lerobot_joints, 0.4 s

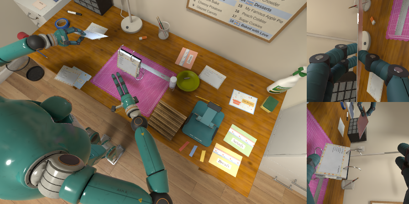R joints 26 81 -37 131 -18 8 94, 397 -123 284, 46 88 -15, 17 8 98, 120, tips 0 -69 145, 12 68 146, -12 68 147. L joints 25 65 -17 124 32 -46 55, 544 265 270, 88 -28 -39, -43 -13 -89, 0, tips 0 8 145, 12 -6 146, -12 -4 146. Torso joints 485. Base. Camera 218 -458 948, 28 20 -94, 55 -83 -1
{"right_j1.pos": 25.6, "right_j2.pos": 80.6, "right_j3.pos": -36.5, "right_j4.pos": 131.2, "right_j5.pos": -18.5, "right_j6.pos": 7.9, "right_j7.pos": 94.5, "right_grip.pos": 95, "right_thumb_x.pos": 0.0, "right_thumb_y.pos": -69.0, "right_thumb_z.pos": 145.4, "right_index_x.pos": 11.5, "right_index_y.pos": 68.2, "right_index_z.pos": 146.4, "right_middle_x.pos": -11.5, "right_middle_y.pos": 68.3, "right_middle_z.pos": 146.5, "left_j1.pos": 24.6, "left_j2.pos": 64.5, "left_j3.pos": -16.8, "left_j4.pos": 124.0, "left_j5.pos": 32.2, "left_j6.pos": -46.0, "left_j7.pos": 55.3, "left_grip.pos": 0, "left_thumb_x.pos": 0.0, "left_thumb_y.pos": 7.9, "left_thumb_z.pos": 144.8, "left_index_x.pos": 11.5, "left_index_y.pos": -5.6, "left_index_z.pos": 146.0, "left_middle_x.pos": -11.5, "left_middle_y.pos": -4.0, "left_middle_z.pos": 146.4, "t1.pos": 484.6, "forward.pos": 0.0, "left.pos": 0.0, "turn_left.pos": 0.0}

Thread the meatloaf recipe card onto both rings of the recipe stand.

{"right_j1.pos": 25.5, "right_j2.pos": 80.5, "right_j3.pos": -36.5, "right_j4.pos": 131.1, "right_j5.pos": -18.5, "right_j6.pos": 8.1, "right_j7.pos": 94.4, "right_grip.pos": 95, "right_thumb_x.pos": 0.0, "right_thumb_y.pos": -69.0, "right_thumb_z.pos": 145.4, "right_index_x.pos": 11.5, "right_index_y.pos": 67.8, "right_index_z.pos": 146.2, "right_middle_x.pos": -11.5, "right_middle_y.pos": 67.8, "right_middle_z.pos": 147.1, "left_j1.pos": 58.7, "left_j2.pos": 53.4, "left_j3.pos": -29.6, "left_j4.pos": 111.3, "left_j5.pos": 50.1, "left_j6.pos": -75.9, "left_j7.pos": 54.4, "left_grip.pos": 0, "left_thumb_x.pos": 0.0, "left_thumb_y.pos": -5.9, "left_thumb_z.pos": 137.7, "left_index_x.pos": 11.5, "left_index_y.pos": 4.4, "left_index_z.pos": 141.7, "left_middle_x.pos": -11.5, "left_middle_y.pos": 10.0, "left_middle_z.pos": 139.4, "t1.pos": 484.6, "forward.pos": 0.0, "left.pos": 0.0, "turn_left.pos": 0.0}
